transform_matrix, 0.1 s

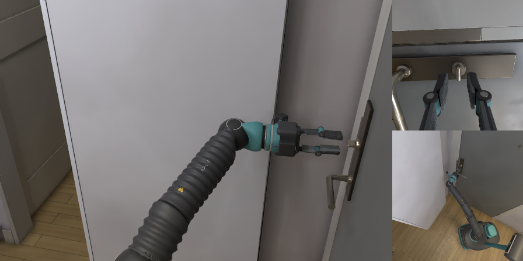R 161 -762 1062, -67 -74 1, 1 1 100, 27. Camera -330 -73 1557, 73 -46 -51, -53 -85 0
matrix: 0.743 0.011 -0.670 0.161 -0.670 0.006 -0.743 -0.762 -0.004 1.000 0.012 1.062; gripper: 0.027

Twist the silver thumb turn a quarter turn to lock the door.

matrix: 0.743 0.013 -0.670 0.148 -0.670 0.008 -0.743 -0.775 -0.004 1.000 0.014 1.063
